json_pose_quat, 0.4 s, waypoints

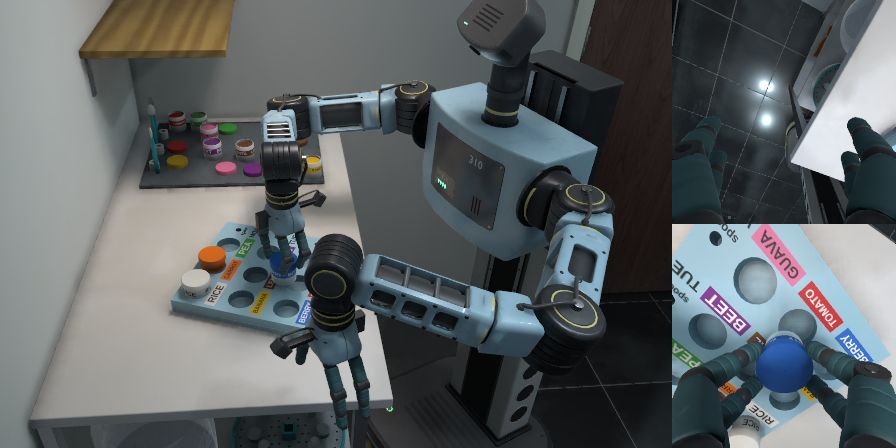R 452 -103 913, 0 -1 -100, -8 100 -1, 37, tips 19 -26 130, 19 27 131, -19 29 130, -19 -28 130. L 532 238 949, 0 0 -100, 0 -100 0, 112, tips 19 66 131, 19 -66 131, -19 -66 131, -19 66 131. Base. Camera 835 772 1676, -40 -71 -58, -88 48 2
{"right": {"position": [0.452, -0.103, 0.913], "rotation": [0.002, 0.038, -0.999, 0.004], "gripper": 0.037, "thumb": [0.019, -0.026, 0.130], "index": [0.019, 0.027, 0.131], "middle": [-0.019, 0.029, 0.130], "ring": [-0.019, -0.028, 0.130]}, "left": {"position": [0.532, 0.238, 0.949], "rotation": [0.001, -1.000, 0.000, 0.001], "gripper": 0.112, "thumb": [0.019, 0.066, 0.131], "index": [0.019, -0.066, 0.131], "middle": [-0.019, -0.066, 0.131], "ring": [-0.019, 0.066, 0.131]}, "base": [0.000, 0.000, 0.000]}

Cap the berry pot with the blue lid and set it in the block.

{"right": {"position": [0.482, -0.033, 0.913], "rotation": [-0.001, 0.045, -0.999, 0.003], "gripper": 0.022, "thumb": [0.018, -0.013, 0.126], "index": [0.019, 0.006, 0.124], "middle": [-0.019, 0.007, 0.124], "ring": [-0.019, -0.006, 0.123]}, "left": {"position": [0.532, 0.238, 0.948], "rotation": [0.000, -1.000, 0.000, 0.001]}}
